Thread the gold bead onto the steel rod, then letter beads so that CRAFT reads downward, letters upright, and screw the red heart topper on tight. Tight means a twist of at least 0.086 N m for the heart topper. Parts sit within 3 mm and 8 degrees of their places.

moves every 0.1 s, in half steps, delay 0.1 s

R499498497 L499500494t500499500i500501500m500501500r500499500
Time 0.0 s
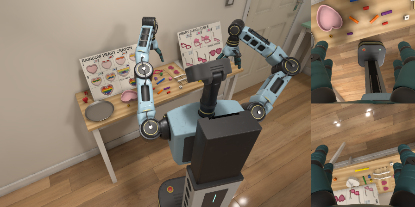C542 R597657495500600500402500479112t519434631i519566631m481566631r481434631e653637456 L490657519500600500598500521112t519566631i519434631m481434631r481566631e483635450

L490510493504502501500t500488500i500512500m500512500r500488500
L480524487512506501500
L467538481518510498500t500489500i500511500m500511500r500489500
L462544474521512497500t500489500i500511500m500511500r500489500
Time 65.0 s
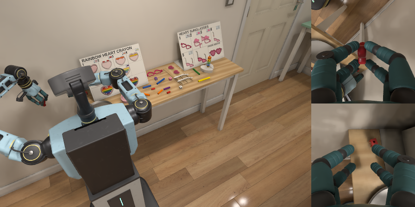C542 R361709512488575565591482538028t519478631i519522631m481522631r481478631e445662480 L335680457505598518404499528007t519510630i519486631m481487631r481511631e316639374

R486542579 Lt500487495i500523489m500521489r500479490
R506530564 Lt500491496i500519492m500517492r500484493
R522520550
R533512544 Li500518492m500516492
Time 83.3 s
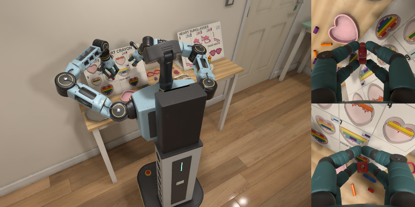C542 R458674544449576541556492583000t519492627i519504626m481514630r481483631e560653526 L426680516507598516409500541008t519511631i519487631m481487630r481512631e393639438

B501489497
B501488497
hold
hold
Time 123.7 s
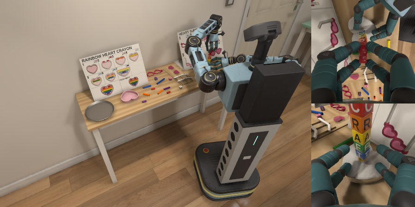C542 R604716597411536527529500596043t519470631i519530631m481530631r481470631e719687545 L598685598500600500531500405008t519512630i519488631m481488631r481512631e554646538

L499496497500582500500
L499496497500590500500
L499496497500592500500
L499496497500588500500
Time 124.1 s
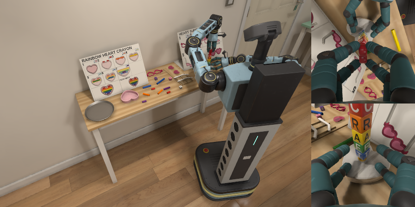C542 R604716597411536527529500596043t519470631i519530631m481530631r481470631e720687545 L598685598500600500487500401008t519512630i519487631m481488631r481512631e554646538

Rr500503499 L499496497500564500500
hold
hold
hold
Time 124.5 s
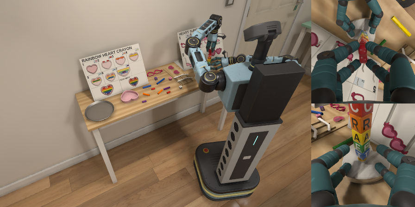C542 R604716597411536527529500596043t519470631i519530631m481530631r481469631e720687546 L598685598500600500455500411008t519511629i519487631m481489630r481512631e553647538

Li500526486m500521489
hold
Lt500495498i500514494m500511495r500486494
Rr500504500 Lt500501500i500500501m500500499r500501500
Lt500502500i500498500m500498500r500502500
Lt500504500i500497500m500496500r500504500
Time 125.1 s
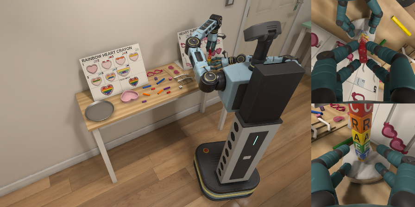C542 R604716597411536527529500596043t519470631i519530631m481530631r481469631e720687546 L598685598500600500455500411010t519511630i519485632m481488631r481514632e554647538

Rr500504499 Lt500511500i500491498m500488500r500510499
Lt500516501i500483498m500483500r500516499
Lt500514501i500486498r500513499
L500500500i500493500m500491500r500508500
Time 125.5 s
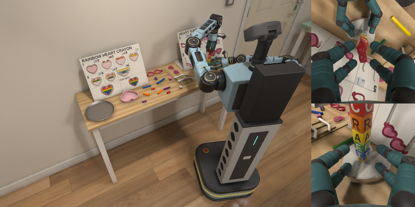C542 R604716597411536527529500596043t519470631i519530631m481530631r481470631e719687546 L598684598500600500454500411030t519522630i519476631m481478631r481523631e554647538

Lr500503500
hold
Li500501500
hold
R501502496 L499484497
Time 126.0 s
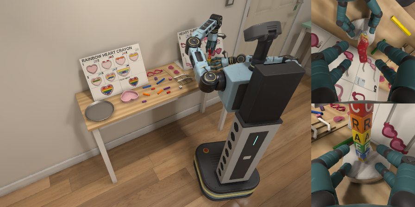C542 R604716597411536527529500596043t519470631i519530631m481530631r481470631e719687546 L598684598500600500454500411045t519530631i519469631m481470631r481531631e554647538

R501492496 L499462497
R507484493 L497440491
R521476490r500502500 L491430477
R542474484m500500499r500498501 L484430451
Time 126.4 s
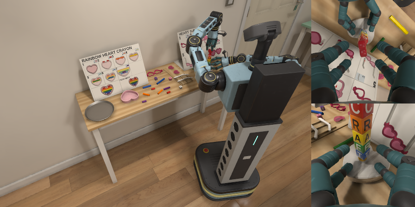C542 R604715596411537526529500596043t519470631i519530631m481529631r481473630e720686545 L598678598500600500454500411045t519530631i519469631m481470631r481531631e555645538

R560476478m500501500 L473440425
R578476473r500497500 L463448403
R590472469 L458454393e415472451
R599464467m500501500r500499500 L463462408e433468453
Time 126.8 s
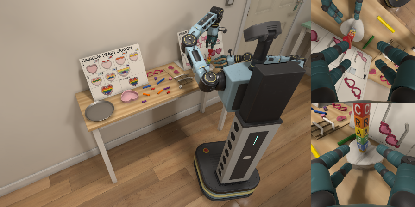C542 R615711593411537527529500596043t519470631i519530631m481529631r481471631e728685541 L594668586500600501454501411045t519530631i519469631m481470631r481531631e547640533

R604460466 L478478440e462474467
R588466472 L490490472
R555478482
hold
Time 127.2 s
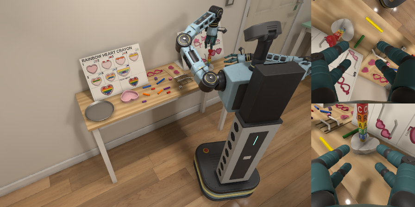C542 R631705588411537527529500596043t519470631i519530631m481530631r481470631e740681529 L590664576500600501454501411045t519530631i519469631m481470631r481531631e538636527

hold
hold
hold
hold
hold
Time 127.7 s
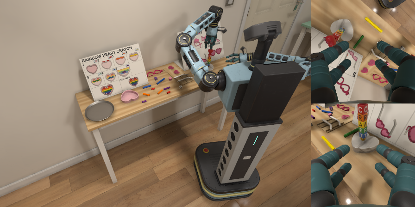C542 R633705588411537526528500596043t519470631i519530631m481530631r481470631e742681526 L590665577500600500454500411045t519530631i519469631m481470631r481531631e538636527

R498500499
R497500498
R497500498
hold
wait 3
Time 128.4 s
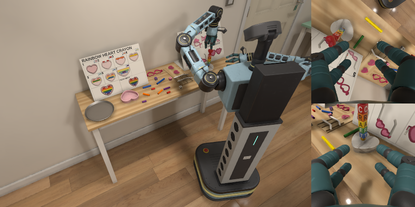C542 R632705588411537526528500596043t519470631i519530631m481530631r481470631e742681527 L590665577500600500454500411045t519530631i519469631m481470631r481531631e538636527

hold
hold
hold
hold
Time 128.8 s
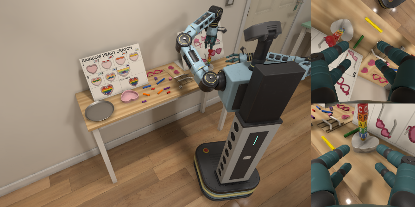C542 R632705588411537526528500596043t519470631i519530631m481530631r481470631e742681527 L590665577500600500454500411045t519530631i519469631m481470631r481531631e538636527

done
